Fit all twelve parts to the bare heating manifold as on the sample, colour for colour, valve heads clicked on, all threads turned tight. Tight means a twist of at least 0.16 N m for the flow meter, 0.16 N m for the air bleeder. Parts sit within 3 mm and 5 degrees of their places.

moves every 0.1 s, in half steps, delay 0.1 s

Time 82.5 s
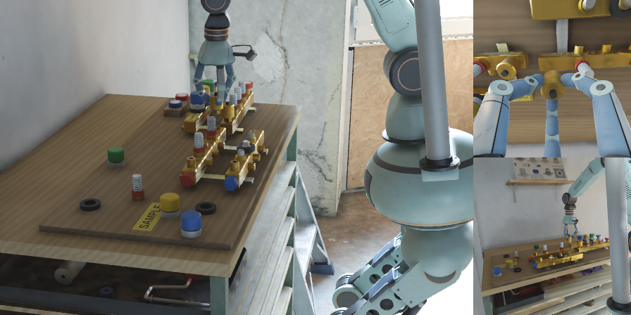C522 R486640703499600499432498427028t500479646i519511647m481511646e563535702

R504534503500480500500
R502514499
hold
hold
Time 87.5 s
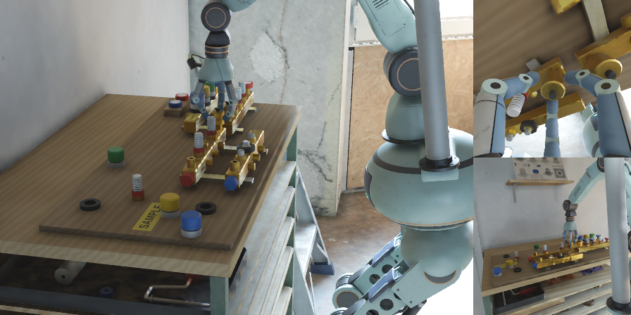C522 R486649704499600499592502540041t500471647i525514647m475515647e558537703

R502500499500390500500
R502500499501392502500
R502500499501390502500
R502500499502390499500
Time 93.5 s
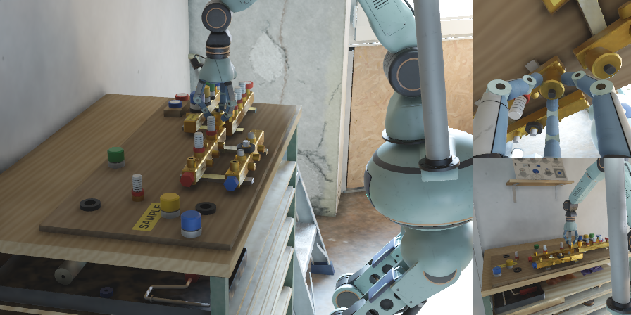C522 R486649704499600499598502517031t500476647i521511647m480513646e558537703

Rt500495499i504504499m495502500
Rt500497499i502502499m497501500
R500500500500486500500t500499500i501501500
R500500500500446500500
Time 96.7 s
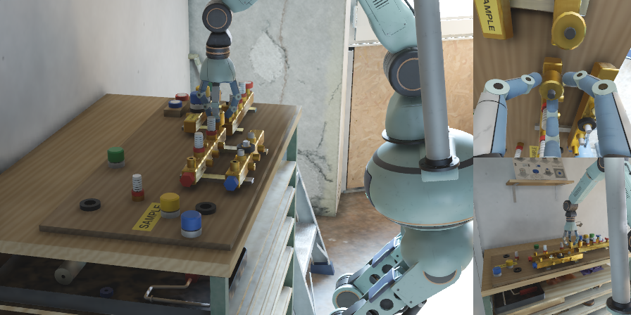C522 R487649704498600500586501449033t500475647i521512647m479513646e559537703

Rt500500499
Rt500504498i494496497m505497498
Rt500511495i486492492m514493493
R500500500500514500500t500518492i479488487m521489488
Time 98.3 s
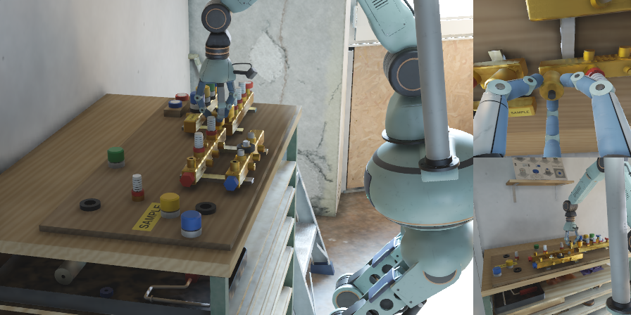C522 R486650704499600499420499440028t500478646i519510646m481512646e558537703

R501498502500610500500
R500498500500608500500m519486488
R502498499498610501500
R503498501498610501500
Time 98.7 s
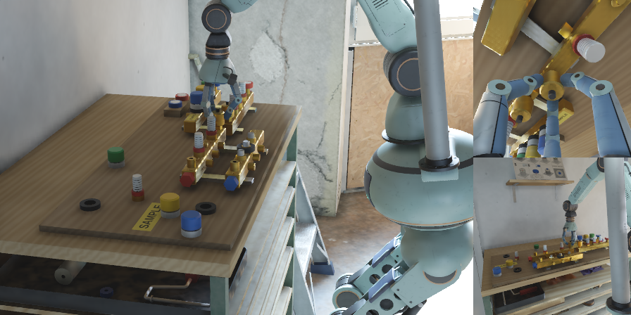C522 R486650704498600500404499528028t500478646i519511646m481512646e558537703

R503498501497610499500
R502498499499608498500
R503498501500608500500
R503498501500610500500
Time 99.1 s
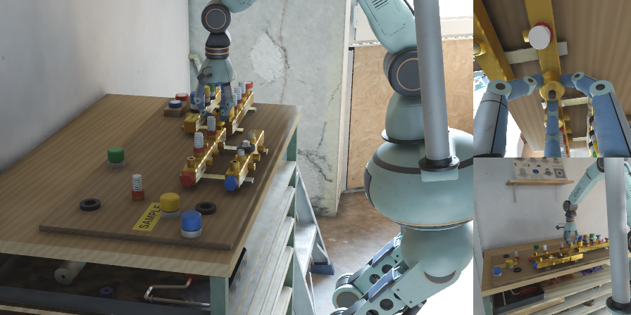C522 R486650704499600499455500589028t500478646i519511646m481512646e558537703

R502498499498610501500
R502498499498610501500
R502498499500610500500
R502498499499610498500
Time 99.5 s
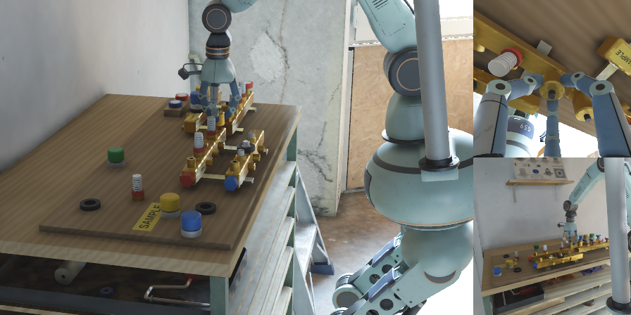C522 R486650704498600499525501597028t500478646i519510646m481512646e558537703

R502498499497608499500
R502498499498610501500t500510496i485493493m513491494
R502498499500608500500t500502499i496498499m503498499
R502498499500596500500t500499500i501501500m499501500
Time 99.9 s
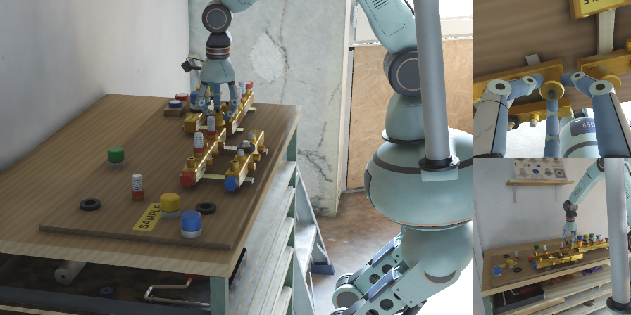C522 R486650705498600499588502547028t500477646i519510646m481512646e558537703

R502498499500556500500t500497500i503502500m497502500
Rt500497500i503502500m497502500
R500500500
Ri502502500
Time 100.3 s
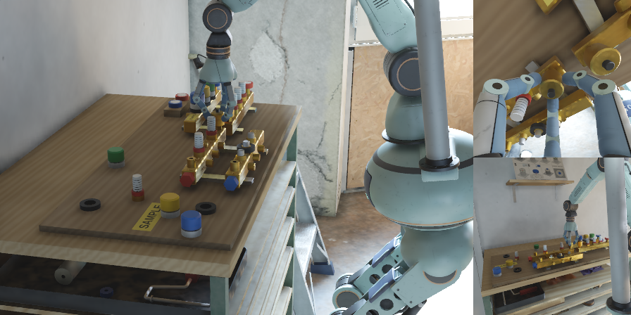C522 R487650704498600499599502515036t500474646i523512647m478514646e559537703

R500500500500486500500t500499500m498500500
R500500500500446500500t500499500
R500500500500408500500t500499500i501501500m498500500
R500500500502394499500t500499500
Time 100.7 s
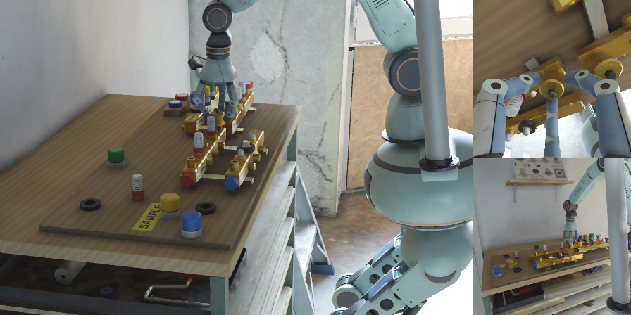C522 R487650704498600499591502541039t500473646i524514647m477514646e558537703

R498500501502392499500
R497500499500390500500
R500500500500392500500
R500500500501392502500
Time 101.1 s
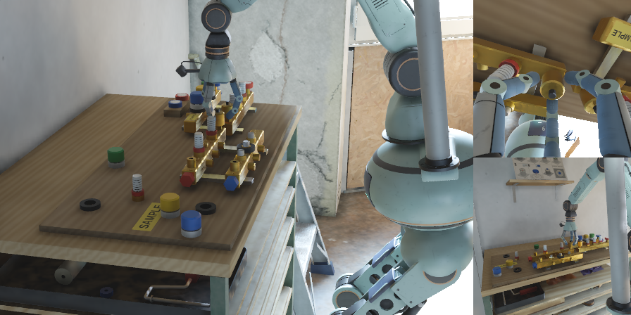C522 R486650704499600499533501594040t500472646i525514647m476514646e558537703

R500500500501390502500
R500500500500390500500
R500500500500390500500
R500500500502392499500
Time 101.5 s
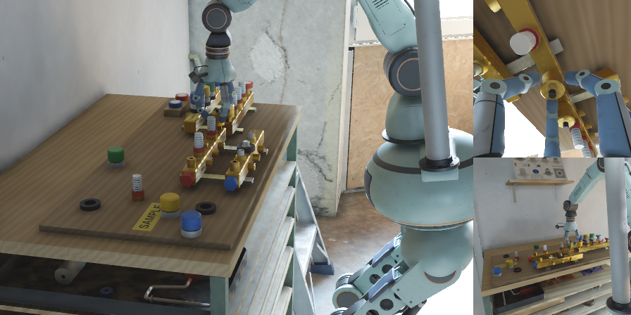C522 R486650704498600499453500588041t500472646i525514647m476514646e558537703

R500500500503392501500
R500500500500392500500
R500500500500392500500
R500500500500392500500
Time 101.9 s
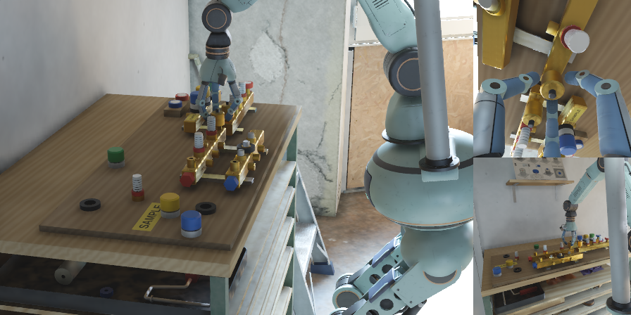C522 R486650704498600499401499517041t500472646i525514647m476514646e558537703

R500500500502390499500
R500500500503390501500
R500500500501390502500
R500500500500390500500
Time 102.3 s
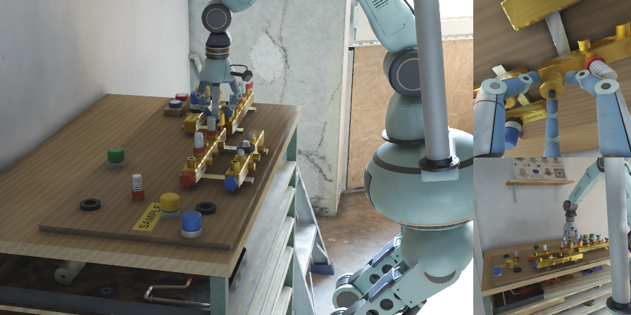C522 R486650704498600500415498447041t500472646i525514647m476514646e558537703

R500500500500390500500
R500500500502392499500
R500500500503392501500
R500500500501390502500
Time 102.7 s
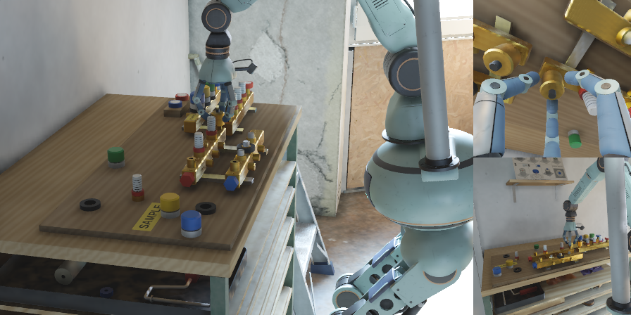C522 R486650704499600499481499402041t500472646i525514647m476514646e558537703

R500500500500392500500
R500500500502392499500
R500500500503390501500t500504500i495497499m504498500
R500500500500390500500
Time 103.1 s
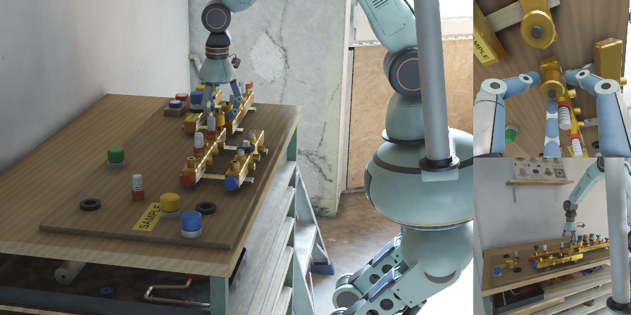C522 R486650704499600500559500419040t500472646i525514647m476514646e558537703

R500500500500404500500t500504500i495497500m504498500
R500500500500446500500t500504500i496498500m504497500
R500500500500482500500t500504500i501500500
Rt500501499i498498499m502499499
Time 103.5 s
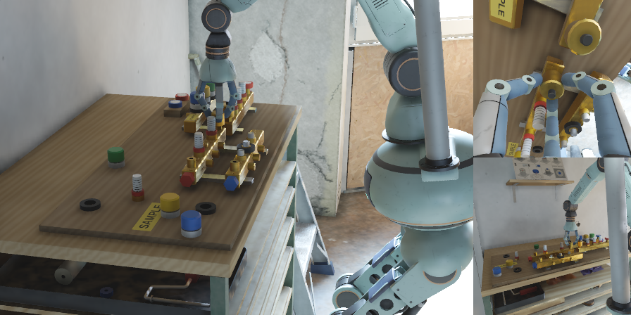C522 R486650704499600499592501461031t500476647i520512647m479512647e558537703

Rt500508497i489493495m510495495
R500500500500514500500t500512495i483490492m516492492
R500500500500554500500t500512495
R500500500500592500500
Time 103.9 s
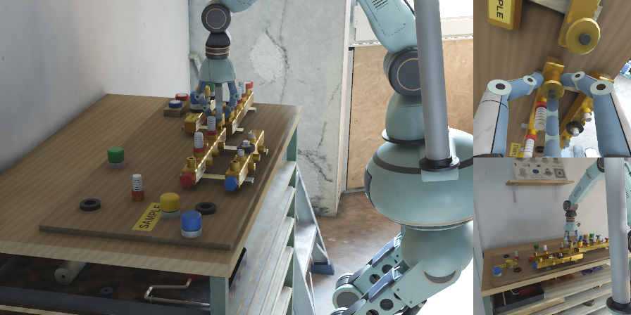C522 R486650704499600499588501453029t500478646i519511646m481512646e558537703

R500500500500608500500m514491493
R500500500498608501500t500513494i482490490m516489491
R500500500498610501500t500515493i480489489m518488490
R500500500499610498500t500516493i478488488m520488489
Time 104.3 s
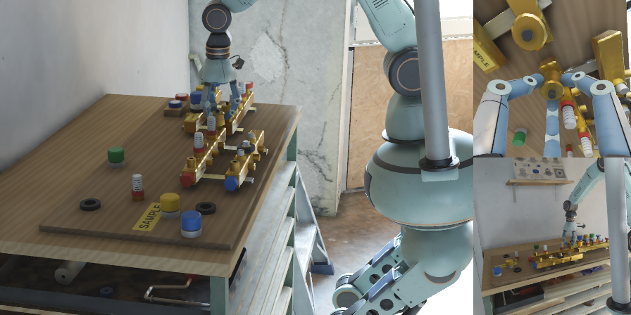C522 R486650704498600499529500404028t500478646i519511646m481512646e558537703

R500500500499610498500
R500500500500608500500
R500500500498610501500
R500500500498610501500
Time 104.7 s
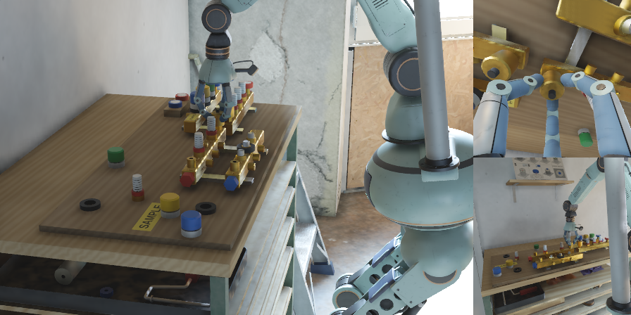C522 R486650704499600500449499414028t500478646i519511646m481512646e558537703

R500500500499610498500
R500500500499610498500
R500500500498610501500
R500500500498610501500
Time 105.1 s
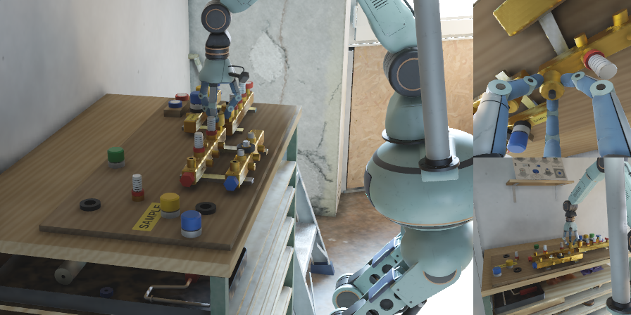C522 R486650704499600499402499479028t500478646i519511646m481512646e558538703

R500500500498608501500
R500500500500602500500
R500500500500584500500
R500500500498566501500i478489488m519487489
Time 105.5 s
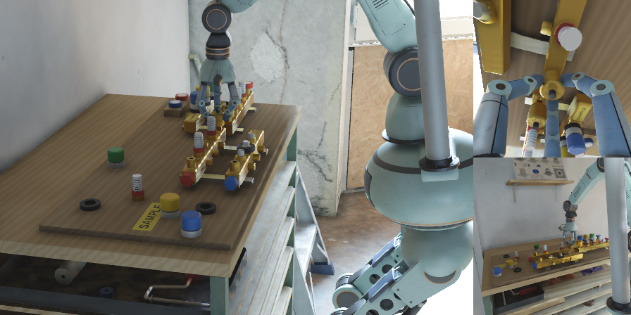C522 R486650704499600500415499553028t500478646i519511646m481512646e558537703

R500500500498556501500t500512494i482492491m515489491
R500500500500556500500t500511495i483493492m513490493
R500500500500556500500t500513495i481492491m515488492
R499498498500556500500t500515493i478492489m516486490
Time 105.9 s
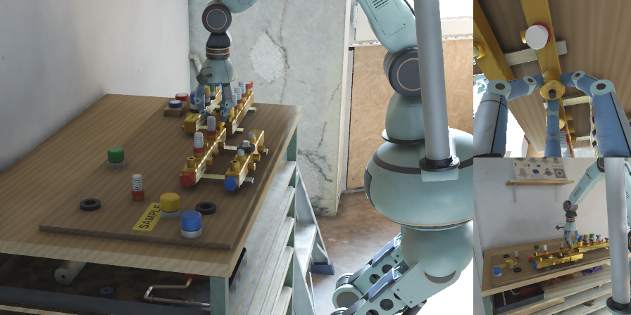C522 R486650704498600500446500584028t500478646i520510646m483513646e558537703

R499500498500556500500t500516493i476492488m517484490
R499500498498552501500i475493488m515483490
R500500500500496500500
Ri474495488m514481489
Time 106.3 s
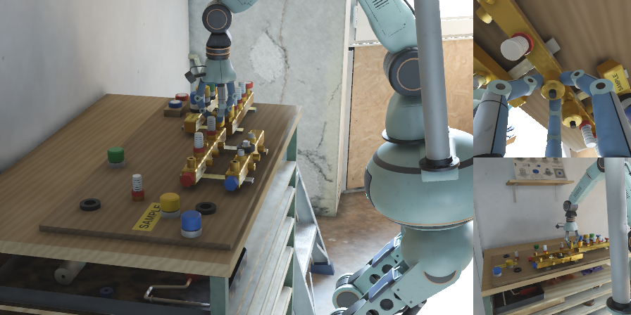C522 R486650704498600499477500597028t500478646i521508646m484515646e558537703

hold
hold
hold
R502500499500498500500t500513494i479494490m515485490
Rt500506498i491498497m506493497
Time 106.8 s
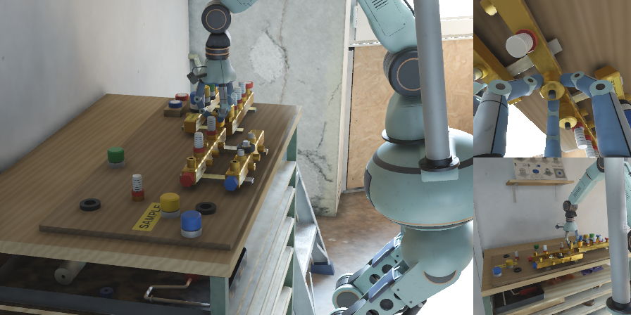C522 R486650704499600500467500594028t500478646i519510646m482513646e558537703

R503500501500498500500t500499500i501500500m499500500
R503498501500498500500t500497500i502501500m498501500
R501482502t500495500i503502500m496502500
R499462503t500500499i499500500m500499500
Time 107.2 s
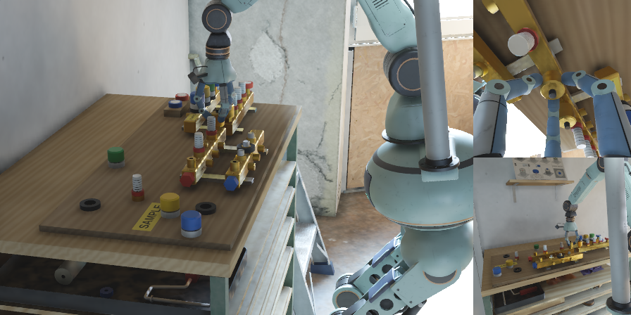C522 R486649704499600500465500594033t500476646i522511647m480514646e558537703

R496436514t500496500i504503500m496502500
R490424531500498500500t500494500i506504499m494502500
R479436557t500493501i506504500m493502500
R471460583i504503500
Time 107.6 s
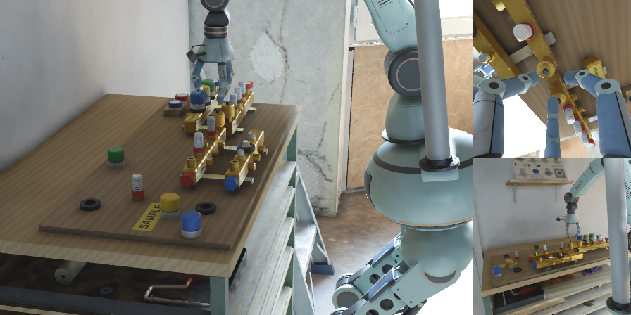C522 R484634711498600499464500593045t500469646i527515646m474516646e563535704

R466482595499498498500
R466498599
R468510598
R468516598
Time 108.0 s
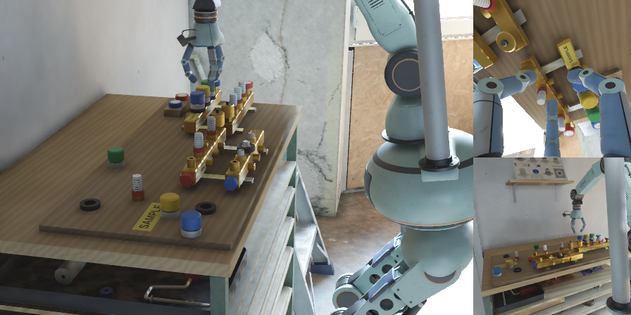C522 R478632729499600499463501593049t500467647i529516646m472517646e558538709

R466518599502498499500
R465518597
R467518596
R467520596501498502500
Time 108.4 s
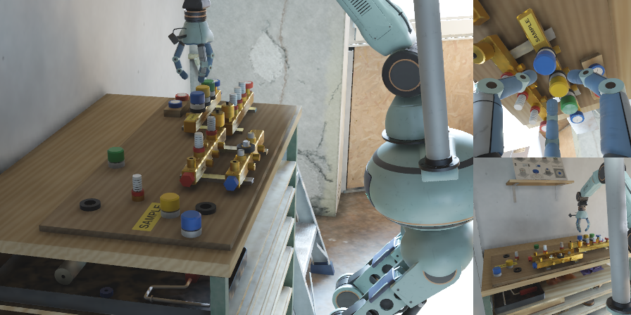C522 R470636751500600499462501593049t500467647i529516646m472517646e548547719

R467522596
R467526596
R468532594
R470540590500498500500
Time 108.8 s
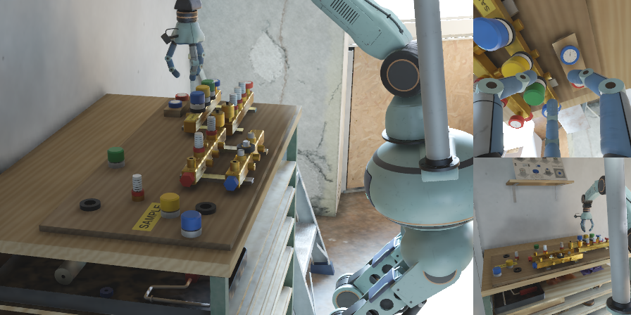C522 R463641772499600499461501592049t500467647i529516646m472517646e539560730

R474548576
R479554560
R487550537503498501500
R494538515
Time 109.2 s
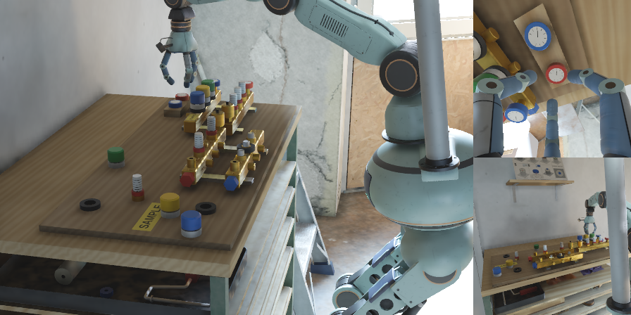C522 R457652787500600498460502592049t500467647i529516646m472517646e531580742

R497520504
hold
hold
hold
R501510497498500501500
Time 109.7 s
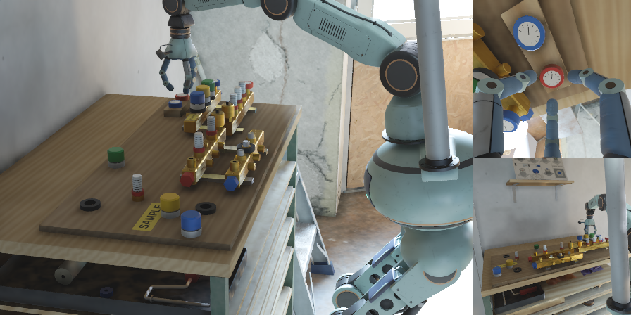C522 R457656788500600499460501591049t500467647i529516646m472517646e530583743

R500520496
R499524498
R497524499
R500518500
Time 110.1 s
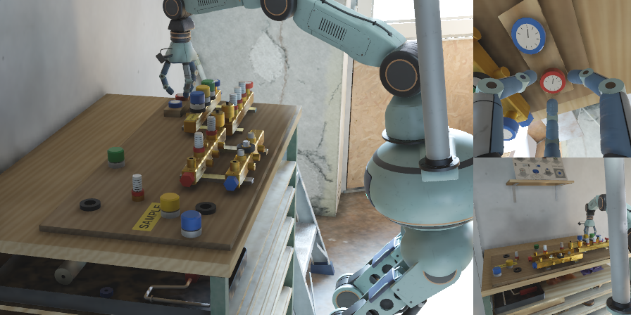C522 R457660788499600498460501592049t500467647i529516646m472517646e530584743

R500508500
R500502500
hold
hold
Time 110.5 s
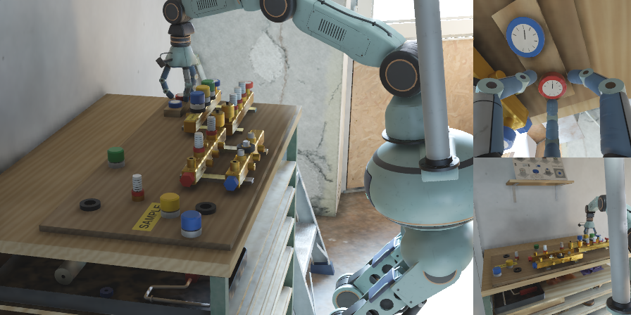C522 R457662788499600498460501591049t500467647i529516646m472517646e530585743

Rt500506500i495497500m504497500
Rt500512500i490494500m510494500
Rt500508500i493496500m507496500
Rt500504498i494497498m505497498
Rt500507496i489494495m510494495
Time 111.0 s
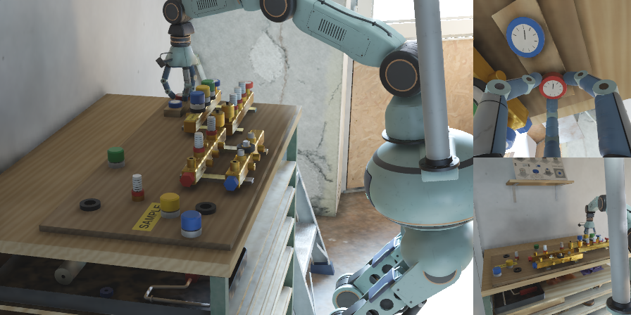C522 R457661788499600498460501591036t500475647i523513647m477513647e530585743

Rt500512494i484491492m516491492
R500496500
R500478500
R501456497t500511496
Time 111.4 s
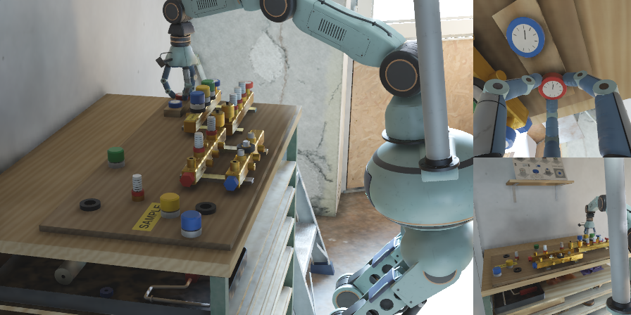C522 R457661788499600498460501591033t500476645i522512646m478512646e530584743

R503436480
R503424457
R507432427
R509452406
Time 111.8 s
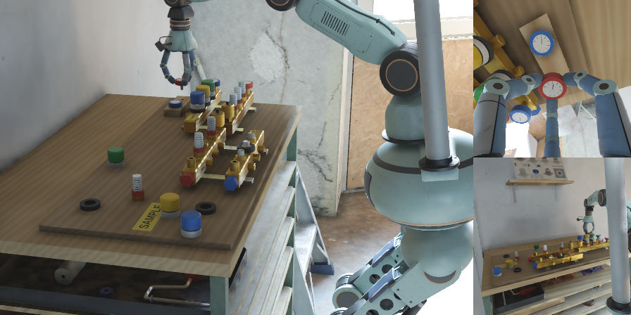C522 R457647781499600499460501592033t500476646i522512646m478512646e532577740

R510468396
R513478392
R512486390
R512490390
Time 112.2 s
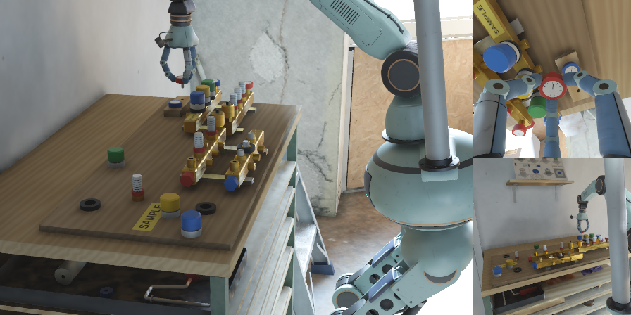C522 R460641758499600499460501592033t500476646i522512646m478512646e537560727

R512490390
R512490390
R509490389
R510492391
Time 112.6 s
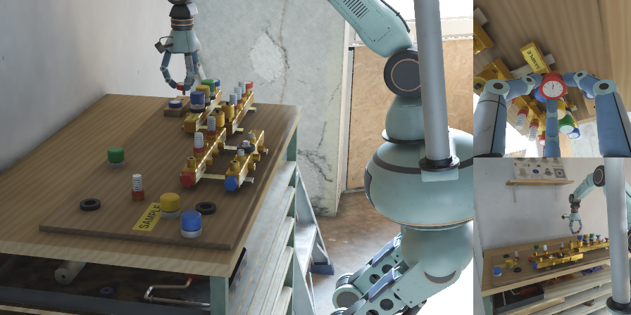C522 R463639734499600499460501592033t500476646i522512646m478512646e543550716

R511492393
R512492390
R512490390
R512492390500498500500
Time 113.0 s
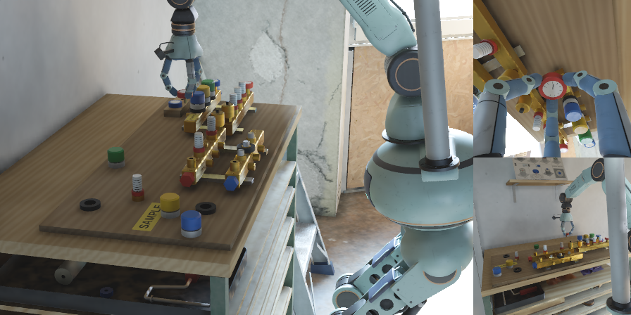C522 R466637710499600499460501592033t500476646i522512646m478513646e547545706

R510492391
R510492391
R512490390
R512492390
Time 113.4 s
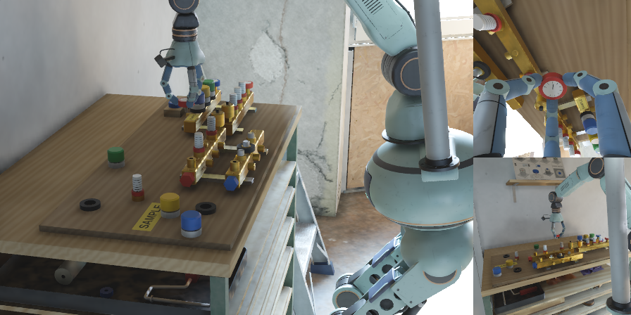C522 R468635686499600499459500591033t500476646i522512646m478513646e549543698

R512494390
R512496390
R510502391
R509512394
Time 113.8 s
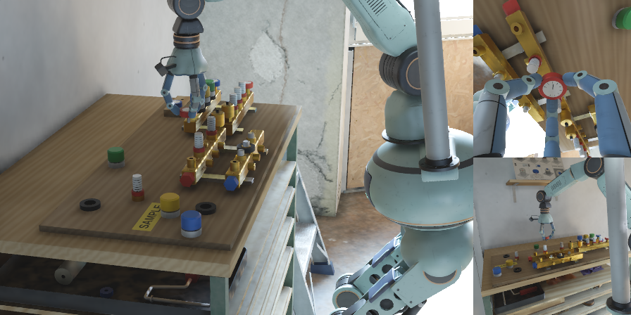C522 R471634662499600499459500591033t500476646i522512646m478513646e550543690

R509528406
R509540422
R507546450
R502542478
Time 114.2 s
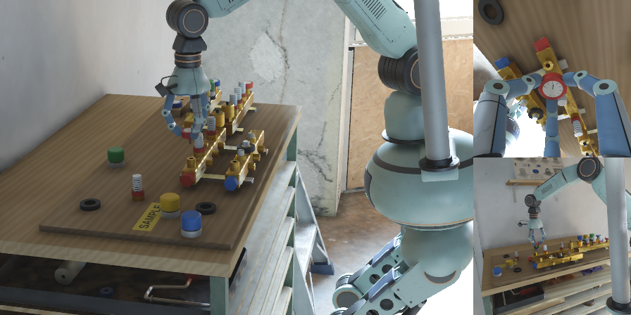C522 R473640643500600499459501591033t500476646i522512646m478512646e547547681

R500524496
hold
hold
hold
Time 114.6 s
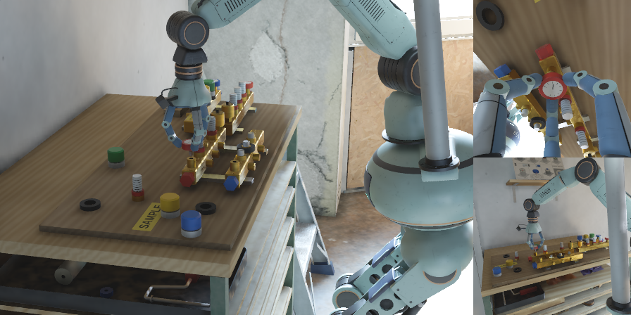C522 R473645642499600499459501591033t500476646i522512646m478513646e545549679

R500502500501500502500
R502506499502500503500
R501510497
R500510500
R500512500
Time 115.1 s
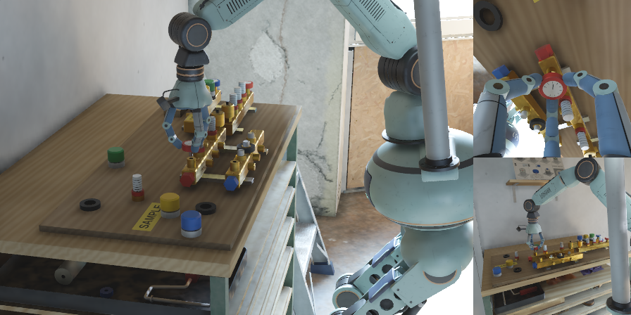C522 R473646642498600499459500591033t500476646i522512646m478513646e545549679

R500512500
R500512500
R500510500
R500510500
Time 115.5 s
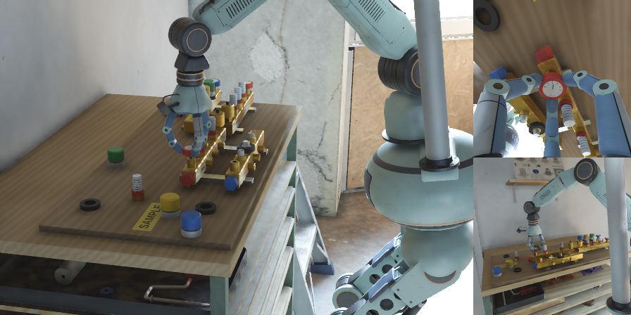C522 R473649642498600499459500591033t500476646i522512646m478512646e544550678

R500510500
R500510500
R500506500
Rt500510497i486491493m514491494
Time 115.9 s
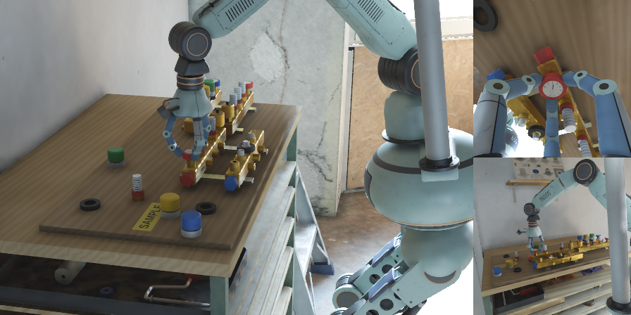C522 R474651642498600499459500591033t500476646i522512646m478512646e544550678

R500500500t500505498i493496497m507496497
Rt500500499i500501500m500501500
Rt500498499i502502500m498502500
Rt500496500i503502500m496502500
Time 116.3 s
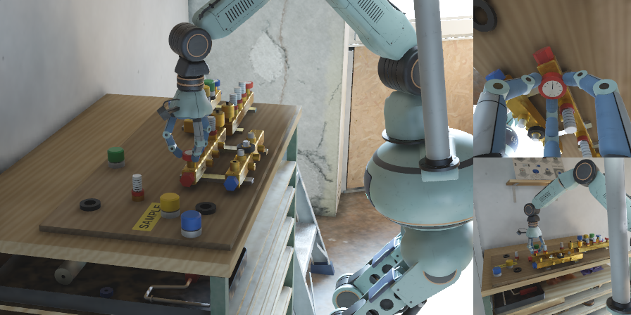C522 R474651642498600499459500591035t500475646i523512646m478513646e544550678

hold
Ri502501500m498501500
Rt500498500i502501500
Rt500498501m499501501
Rt500498501
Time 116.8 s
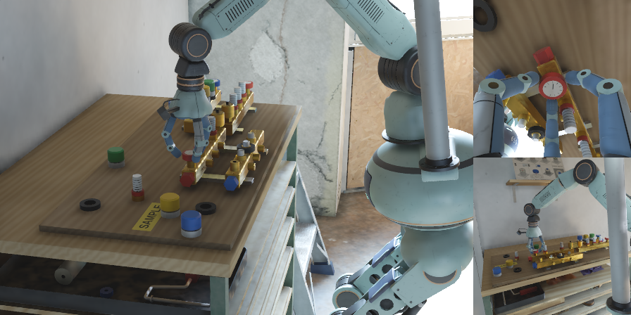C522 R473651642498600499459500591045t500470646i526515646m474515646e544550678

hold
Rt500499500i501501500
hold
Rt500501500i500500501m501499500
R500488500t500505500i496498500m505497500
R500470500500498500500i496498500
R489452492500486500500t500505500i496498500m505497500
R473442481502472499500t500504500i496498500
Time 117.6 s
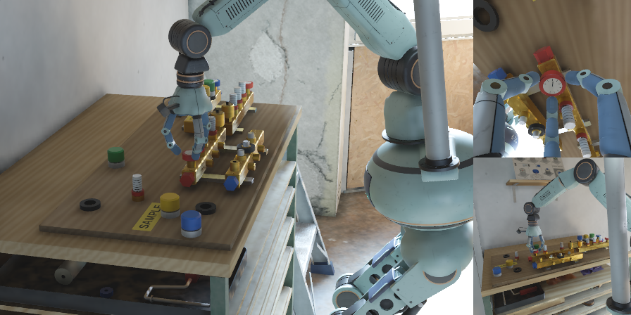C522 R473648641498600499459500591039t500473647i525514646m476514647e545549678

R452460467502466499500t500502499i498499499m503498499
R433492455502464499500t500506498i492495497m509495497
R425522448500462500500t500503499i497498499m504498498
R425536448500462500500t500506498i492495497m508496496
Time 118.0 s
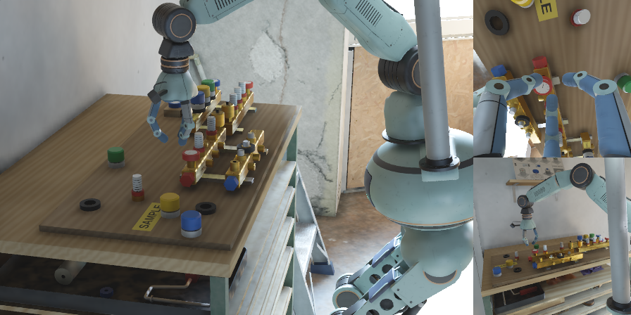C522 R464640635498600500439499579029t500477646i520512645m481511646e539556674

R432538453500462500500t500497502i502501502m496503502
R441536460500462500500i503502502
R455532468500462500500t500496502m494503503
R470526480499464503500
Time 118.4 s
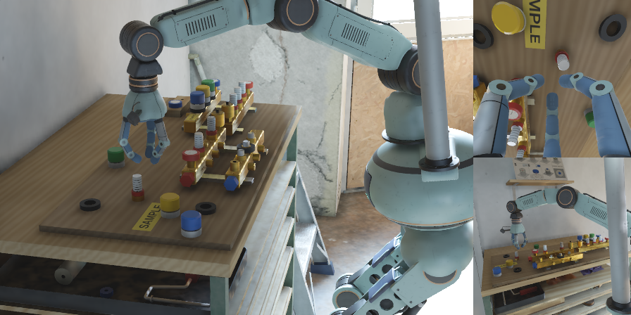C522 R448649624500600500416500555028t500477647i519511646m482511646e525584663

R482516489499474503500
R494504497500488500500
hold
hold
